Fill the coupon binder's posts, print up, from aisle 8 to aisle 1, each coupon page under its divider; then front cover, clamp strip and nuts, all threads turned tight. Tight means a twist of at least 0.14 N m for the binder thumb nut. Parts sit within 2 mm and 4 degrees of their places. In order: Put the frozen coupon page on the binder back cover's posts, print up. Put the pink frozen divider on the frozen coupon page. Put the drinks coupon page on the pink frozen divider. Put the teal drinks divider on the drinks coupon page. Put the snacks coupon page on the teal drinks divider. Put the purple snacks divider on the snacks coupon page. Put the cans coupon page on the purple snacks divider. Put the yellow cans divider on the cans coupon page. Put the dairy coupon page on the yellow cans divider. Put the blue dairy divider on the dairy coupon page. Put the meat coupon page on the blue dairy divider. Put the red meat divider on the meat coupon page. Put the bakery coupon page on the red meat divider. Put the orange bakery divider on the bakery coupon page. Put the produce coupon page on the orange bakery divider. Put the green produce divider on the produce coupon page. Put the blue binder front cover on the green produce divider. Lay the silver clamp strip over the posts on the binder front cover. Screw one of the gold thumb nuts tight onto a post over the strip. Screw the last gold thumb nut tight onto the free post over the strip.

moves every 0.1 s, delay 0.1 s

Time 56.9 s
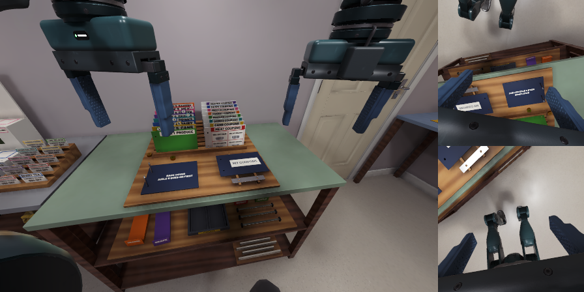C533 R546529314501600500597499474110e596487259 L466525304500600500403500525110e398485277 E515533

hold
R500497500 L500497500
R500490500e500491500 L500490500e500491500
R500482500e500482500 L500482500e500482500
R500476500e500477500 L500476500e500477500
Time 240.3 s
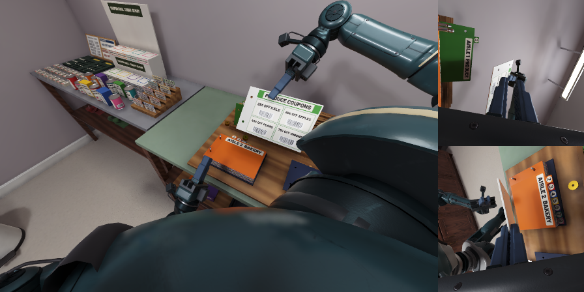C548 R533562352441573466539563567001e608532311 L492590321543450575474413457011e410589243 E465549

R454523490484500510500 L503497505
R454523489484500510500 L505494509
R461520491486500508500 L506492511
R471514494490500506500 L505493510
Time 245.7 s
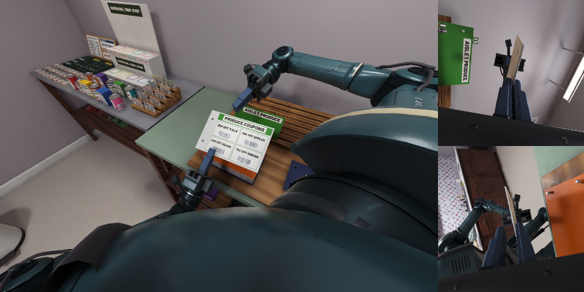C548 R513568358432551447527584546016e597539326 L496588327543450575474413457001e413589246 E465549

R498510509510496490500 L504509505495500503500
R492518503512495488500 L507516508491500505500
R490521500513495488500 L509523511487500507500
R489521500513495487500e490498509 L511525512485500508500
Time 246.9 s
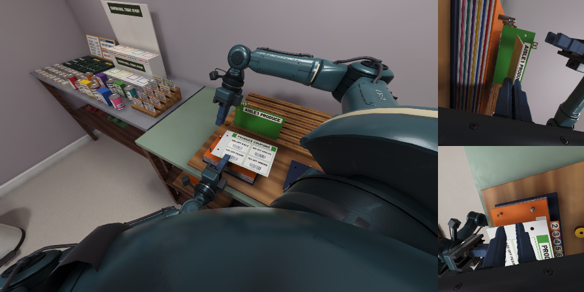C548 R498591359477596483549526583016e580540338 L508604332550500587500400500001e416588250 E465549

R490511500509499492500
R494506500506500496500
hold
hold
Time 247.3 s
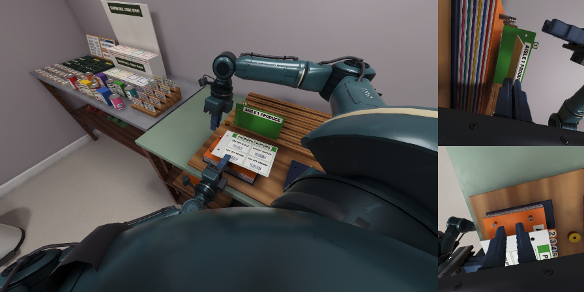C548 R495594359485599492550514586016e575540340 L508604332550500587500400500001e416588250 E465549

hold
L496501502
L493501504500501500500
L488501507500502500500
L484502509500502500500
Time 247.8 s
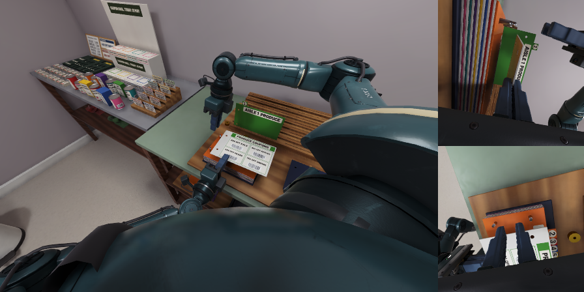C548 R495594359485599492550514586016e575540340 L507604333551500586500400500001e414587250 E465549

L484503509500502499500
L488503507500502499500
L493503504
L497502502
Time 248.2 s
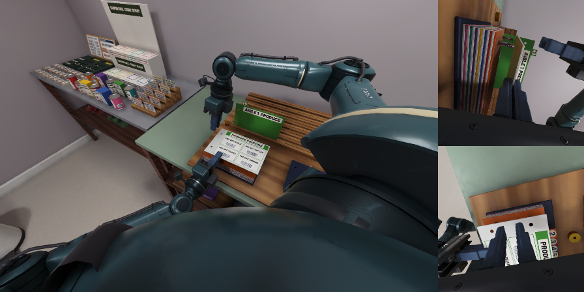C548 R495594359485599492550514586016e575540340 L501606337553500585499400500001e412586248 E465549

L499501500
hold
hold
L501500500
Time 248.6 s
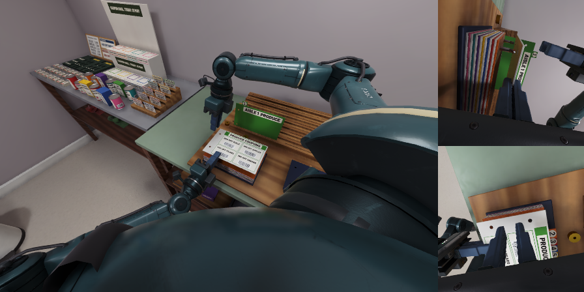C548 R495594359485599492550514586016e575540340 L500606337553500585499400500001e412586248 E465549

R501499501
R507496502501500500500 L501501500
R515492504502500501500 L500502499
R526485507503500502500 L500504499499501499500
R535480510504500503500 L500504500498501497500
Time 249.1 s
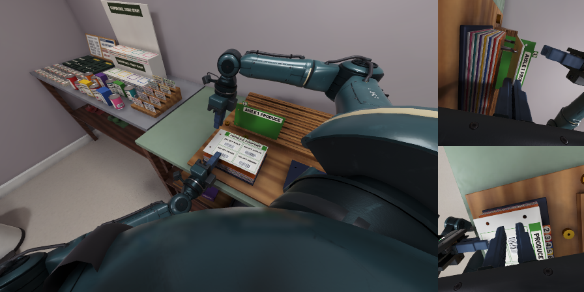C548 R501590361484598495550513586016e581539337 L500607337554500584499400501001e412587248 E465549

R541477512505500503500 L500503500498500496500
R543476513506500504500 L500502499497500495500
R543477513506500504500 L500501500497501495500
R543481512506501503500 L500500501498500496500
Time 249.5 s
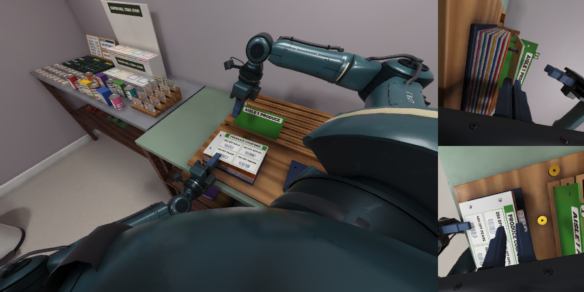C548 R519581366478598503549508587016e596536327 L500608337554500584492400505001e413588247 E465549

R544490512506501503500 L500500501499499497500
R544500512506500504500 L499500501499498498500
R545508511506500503500 L499500500499499498500
R543512510505501503500 L499499499
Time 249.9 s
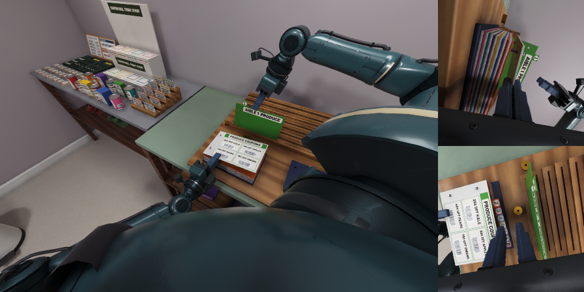C548 R538579371473596512549503587016e607533313 L500608337553499585489401506001e413589246 E465549

R533511508504501502500 L500499499500501499500
R523507506503500501500 L500500499499502499500
R511503503502500501500 L500500500499501498500
hold
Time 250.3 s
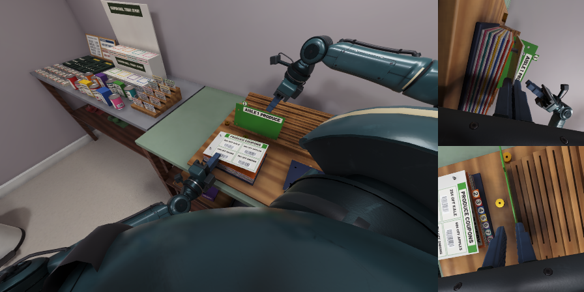C548 R548583374471594516550500587016e612532306 L500608337554499584487401508001e413589246 E465549

L500499500499499499500
R500500500
L500500500500500499500
L500500500
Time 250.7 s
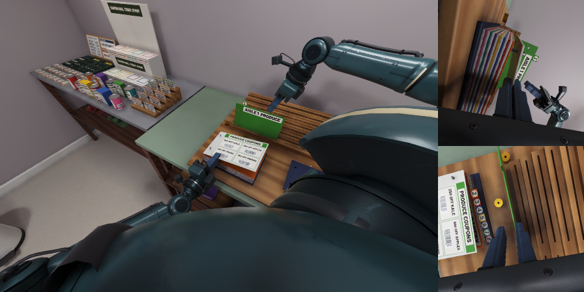C548 R548583374471594516550500587016e612532305 L500608337554499584486401508001e413589246 E465549

L500500500
hold
R500501500
R500505500e501505501
R500510500e500504500
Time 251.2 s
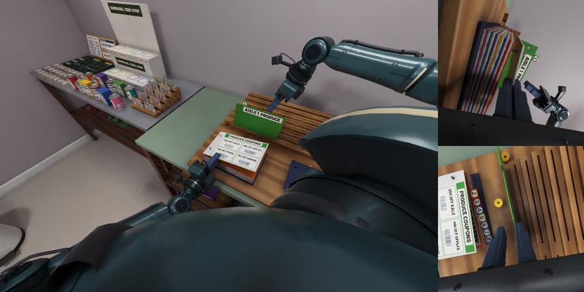C548 R549583374471594516550500587016e612532305 L500608337554499584485401508001e413589246 E465549

R499516501
R500521502
R500519502
R500514501
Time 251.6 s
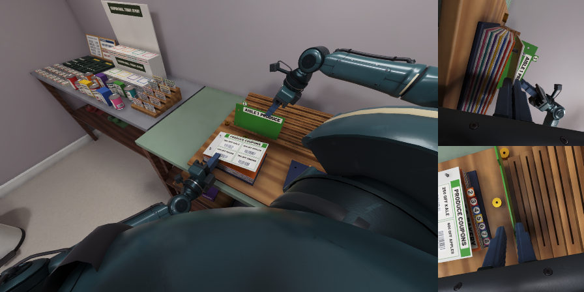C548 R548590374471594516550500587016e611533306 L500608337554499584485401508001e413589246 E465549

R500507500
hold
hold
R499500500500500500484 L500500500500500500510
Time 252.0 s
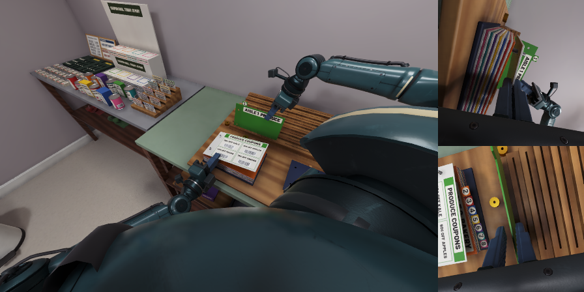C548 R548593374471594516550500587016e611533306 L500608337554499584485401508001e413589246 E465549

hold
R500500500
hold
hold
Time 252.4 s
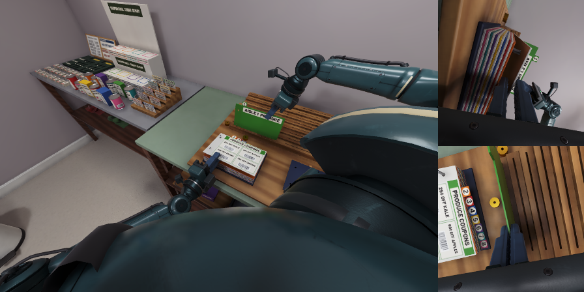C548 R548593374471594516550500587002e611533306 L500608337554499584485401508012e413589246 E465549

R500499500
R500497500
R500490500 L501500498
R500481500 L502500495
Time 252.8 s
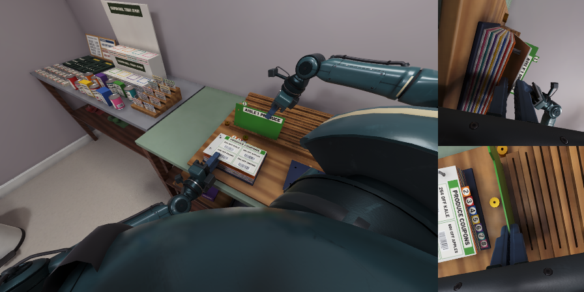C548 R548591374471594516550500587001e611533306 L500608337554499584485401508012e413589246 E465549

R500469500 L505500490
R500458500 L507500486
R500450500 L509500484
R500447500 L509500483
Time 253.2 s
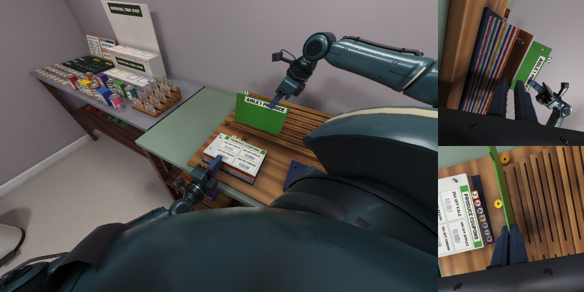C548 R548575374471594517550500587001e611533307 L503608332554499584485401508011e413590244 E465549

R500447501 L508499483501500500500
R500447501 L506497485502499499500
R498451499499500501500 L501493488506499498500
R496458495496500502500 L494488492511498498500
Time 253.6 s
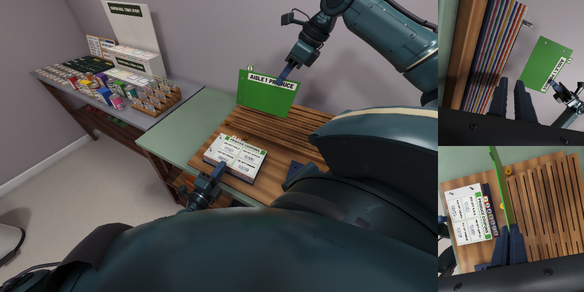C548 R548552374470594516550501587001e608533312 L505607325553495585484401504011e413593241 E465549

R492474490492500505500 L488484495515498497500
R489489485488500508500 L485481496517497496500
R486504480485500509500 L484480497518497495500
R484513478484500509500 L484480497518498495500
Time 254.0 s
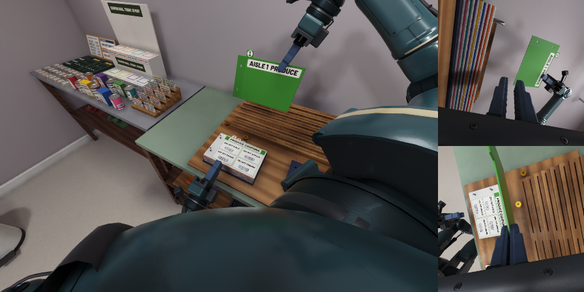C548 R544546368461592501549520585001e605532316 L499599324548472583479404480011e412593238 E465549

R483520476484500510500 L485481497517498496500
R483522476484500510500 L486483496515498497500
R483523475483500510500 L490487496512498497500e499497505
R483523476483500510500 L493492498507499498500
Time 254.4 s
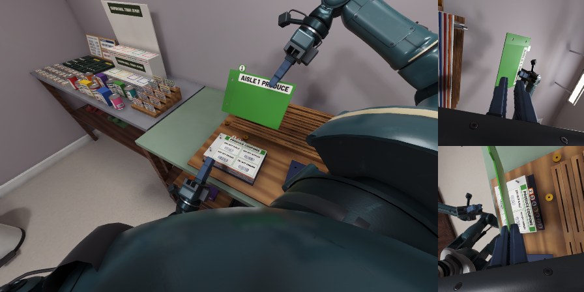C548 R536555358449583480544546577001e608533312 L493592322544452576475412460011e411592240 E465549

R483523476484500509500 L498496500503499499500
R484522476484500509500
R484522476484500510500
R484521477484500510500
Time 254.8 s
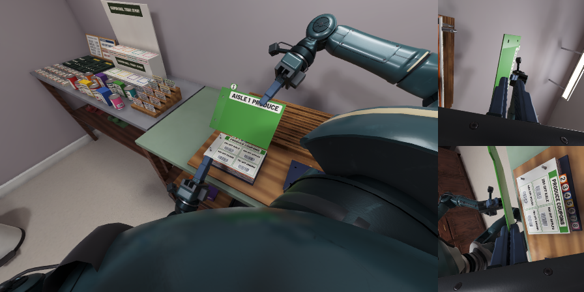C548 R529566347437566459535571561001e610532309 L493591322543450575474413457011e411592241 E465549

R484521477484500509500 L501499502
R484520478485500509500 L502498504
R488516483488500507500 L504495508
R492510489491500505500 L506493510
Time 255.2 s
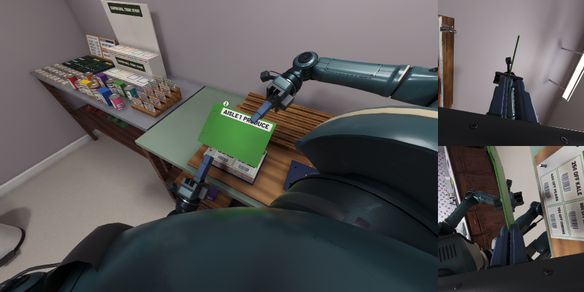C548 R523573339431550449527584546001e609533310 L494590324543450575474413457011e412592242 E465549

R496505494 L505493510
L504495507
L502497504
hold
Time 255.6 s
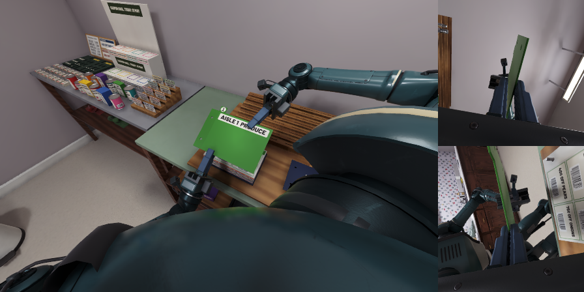C548 R522575337430547447525587543001e609533310 L495588327543450575474413457011e414591244 E465549

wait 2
L500499499
L499499499
L499498499
L499498498
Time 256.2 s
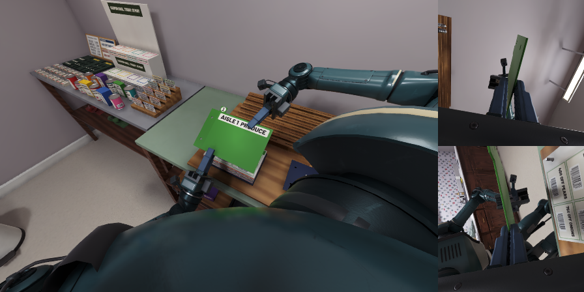C548 R522575337430547447525587543001e609533310 L495587327543450575474413457011e413591243 E465549

hold
hold
hold
L500499500500500500488
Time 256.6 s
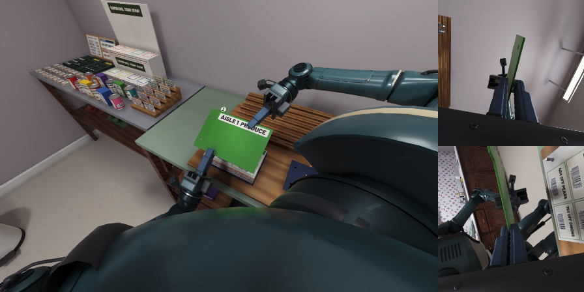C548 R522575337430547447525587543001e609533310 L495587326543450575474413457011e413591243 E465549

hold
L500500500
hold
hold
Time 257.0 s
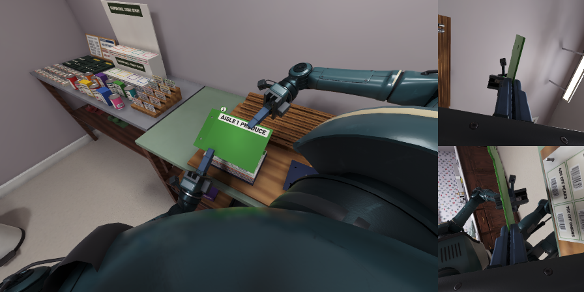C548 R522575337430547447525587543001e609533310 L495587326543450575474413457001e413591243 E465549

hold
hold
hold
R500500500500500500514
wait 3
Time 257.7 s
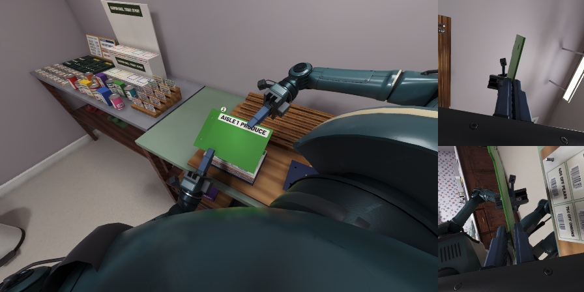C548 R522575337430547447525587543015e609533310 L495587326543450575475413457001e413591243 E465549

R501499502
R502497504
R506492511
R513484521
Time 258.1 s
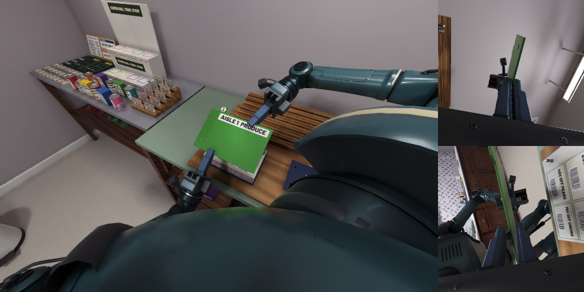C548 R523573339430547447525587543015e609533311 L495587326543450575475413457001e413591243 E465549

R513482529501499499500
R506486531503498497500
R492497527506497494500 L501504502498500501500
R478510521510496490500 L504510505495500503500
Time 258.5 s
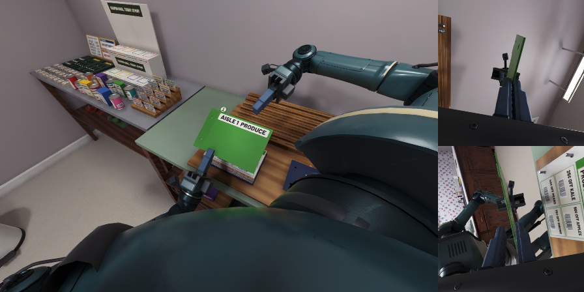C548 R525568352433552447528583548015e604535318 L495587326544451576475413458001e413591243 E465549

R469518518512495488500e475504528 L507517509491500505500e502499502
R466520517513495487500 L510523512488500507500
R469520514514496487500 L511527513485500508500
R474522509514496487500 L512527511484500509500
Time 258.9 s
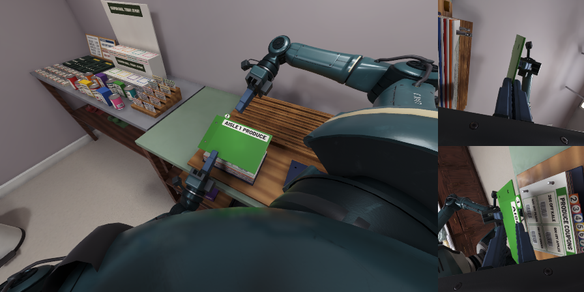C548 R512576358448573454538567564015e593537329 L499597331547469582484405473001e415592243 E465549

R478521505514497488500 L514523507484500509500e507506498
R481520501514498487500 L517516504484500509500e507505498
R483520500514499487500 L516510500486500507500e506502502
R483520499514499488500 L513505498490500505500e502496508
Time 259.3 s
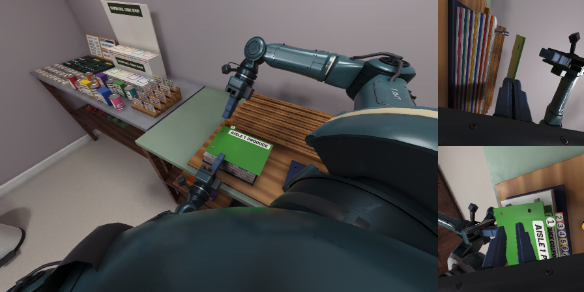C548 R503586360467590472546542578015e586537335 L506604333550496587497400497001e417594243 E465549

R484519500514498488500 L507503499494500503500e499494509
R484518500514498488500 L503502500e499496505
R486515500512499489500
R490511500509499492500
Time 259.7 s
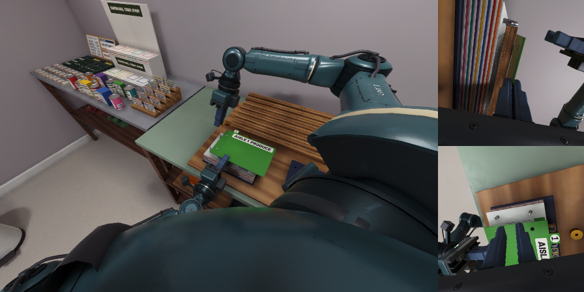C548 R497592360482597487549521585015e578537339 L507605333550500587499400500001e417592245 E465549

R494507500506500496500
hold
hold
R500500500500500500500
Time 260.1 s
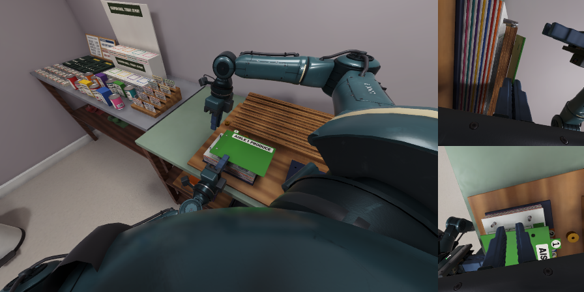C548 R495594360485599492550514586015e575537340 L507605333550500587499400500001e417592245 E465549

R500500500
L498500500
L495500502e496495503
L490499505e492491506
L486500507e490490505
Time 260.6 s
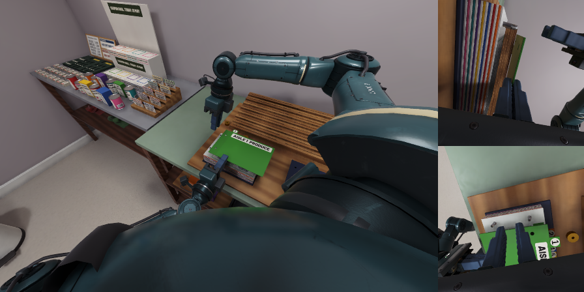C548 R495594360485599492550514586015e575537340 L504605334550500587499400500001e416590246 E465549

L487502506e493494501
L491504504500499500500e497499499
L495505502
L498505501499500498500
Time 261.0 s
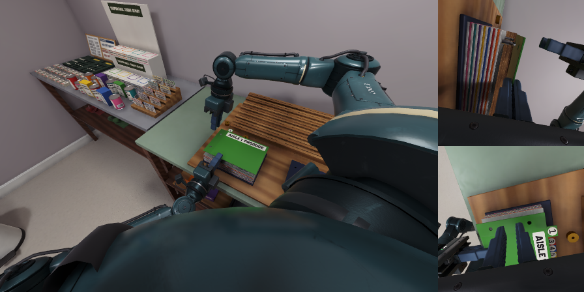C548 R495594360485599492550514586015e575537340 L501606335549500587499400501001e414589246 E465549

L500504500498500497500
L500503500498500496500
L500502500498501495500
L500501500498501495500
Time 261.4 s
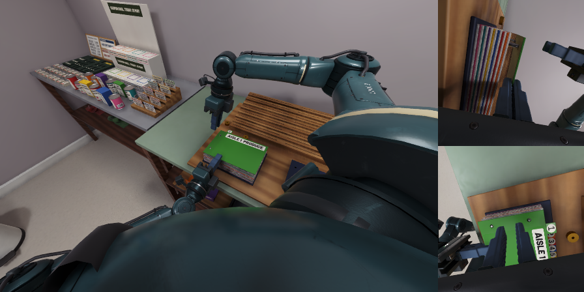C548 R495594360485599492550514586015e575537340 L501608336550500587493400503001e414590245 E465549

L500500500498500496500
L500499501498498498500
hold
L499499499500500499500
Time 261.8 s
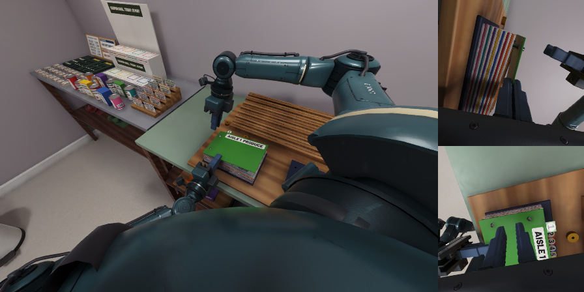C548 R495594360485599492550514586015e575537340 L501608336548500587490401506001e415591245 E465549

hold
L500500499500502499500
L501500499499501499500
L501499501499500498500
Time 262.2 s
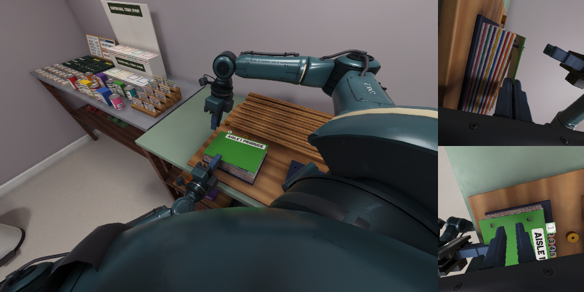C548 R495594360485599492550514586015e575537340 L501607335550500587488401506001e414591245 E465549

hold
L500499500500500499500
L499500500500500499500
L499500500
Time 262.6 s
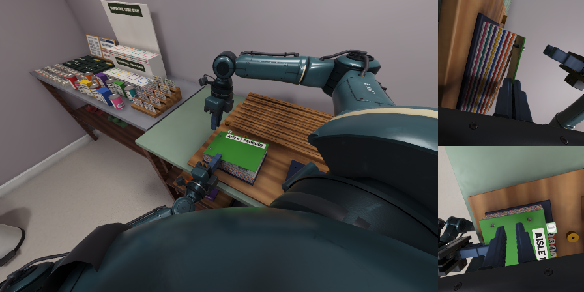C548 R495594360485599492550514586015e575537340 L501607336550499587486401507001e414591245 E465549

hold
hold
R504500501502502501500 L500500500500500500510
R508500503504505504500 L500500500500500500507
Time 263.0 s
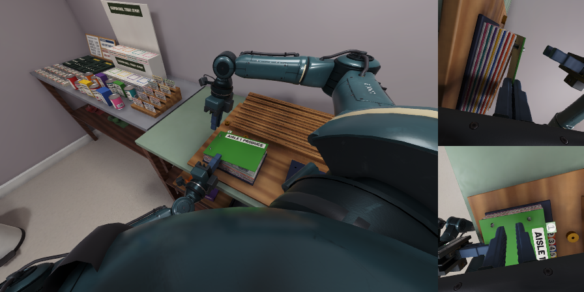C548 R496594360485599493550514585015e576537340 L501607336550499587486401507007e415591244 E465549

R513499505506508507500
R516499506508511509500 L501500499
R518499507510513509500 L502500496
R519498507511513510500 L504500493
